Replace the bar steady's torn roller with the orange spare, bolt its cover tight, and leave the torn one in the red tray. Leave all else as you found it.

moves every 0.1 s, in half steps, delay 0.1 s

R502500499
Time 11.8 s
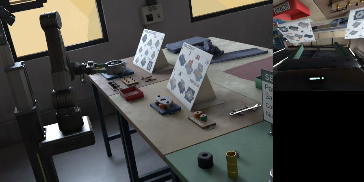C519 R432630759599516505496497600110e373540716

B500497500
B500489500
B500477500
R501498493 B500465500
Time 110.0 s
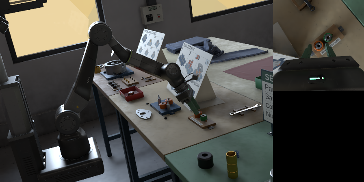C519 R545665614543590488473500404047e449554623

R498510501
hold
hold
R497498499500500500460
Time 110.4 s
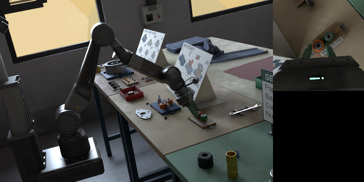C519 R545668614543590488473500404047e450555624

R497498499500500500460
R498498501500500500460
hold
R500498500500500500490
R499498498500500500490
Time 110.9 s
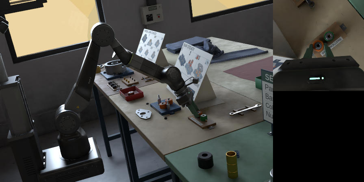C519 R545668614543590488473500404037e450555624

R497498499500500500490
hold
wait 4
R498486501
R498474501
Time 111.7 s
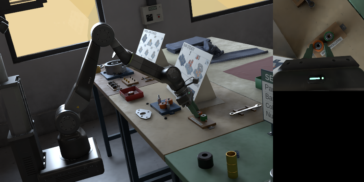C519 R545668614543590488473500404037e450555624

R497458499
R496446502
R483434520498492501500
R467430540499484503500
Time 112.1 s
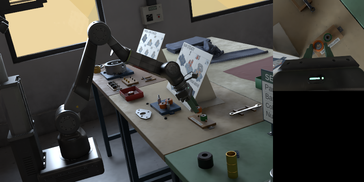C519 R545660614543590489473500404037e446553623

R449440558499476503500
R439460573500468504500
R434478580502466504500
R433486583502464504500
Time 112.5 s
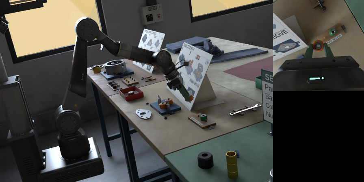C519 R534647628542591496494499400037e430545625

R433492583501464502500
R433498583501464502500
R431502584502464499500
R431504584502464499500
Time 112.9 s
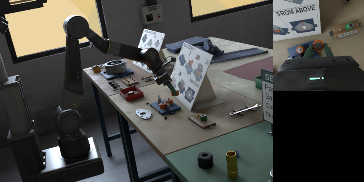C519 R520646646541591508520500402037e419542626

R432508581502466499500
R436514577503466496500
R447526566503470496500
R457536552503478496500
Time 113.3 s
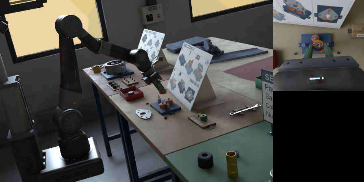C519 R506649663540590519544500410037e414540628

R476538531502488499500
R491530509
R497516499
R499504498
